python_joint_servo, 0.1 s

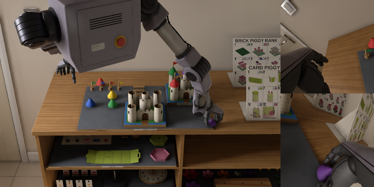R joints -36 30 55 -25 -28 129, 28 -640 27, 0 0 -100, 1 -100 0, 44, tips 15 17 124, 23 77 125, 5 75 125, -11 40 66, -27 38 59. L joints 53 -23 8 136 33 -135, 615 -95 184, 0 0 -100, -100 0 0, 96, tips 15 12 123, 26 -105 124, 5 -106 125, -16 -106 122, -40 -102 103. Torso joints 709. Base. Camera -1261 559 1251, 74 -43 -52, -51 -86 -1
right.servo_j([-0.636, 0.528, 0.954, -0.435, -0.480, 2.260])
right.gripper.move(0.044)
right.move_thumb(0.015, 0.017, 0.124)
right.move_index(0.023, 0.077, 0.125)
right.move_middle(0.005, 0.075, 0.125)
right.move_ring(-0.011, 0.040, 0.066)
right.move_little(-0.027, 0.038, 0.059)
left.servo_j([0.927, -0.408, 0.140, 2.379, 0.583, -2.350])
left.gripper.move(0.096)
left.move_thumb(0.015, 0.012, 0.123)
left.move_index(0.026, -0.105, 0.124)
left.move_middle(0.005, -0.106, 0.125)
left.move_ring(-0.016, -0.106, 0.122)
left.move_little(-0.040, -0.102, 0.103)
torso.move(0.709)
base.move(0.000, 0.000, 0.000)

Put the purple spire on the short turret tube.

right.gripper.move(0.037)
right.move_thumb(0.015, 0.021, 0.124)
right.move_index(0.023, 0.073, 0.125)
right.move_middle(0.005, 0.072, 0.125)
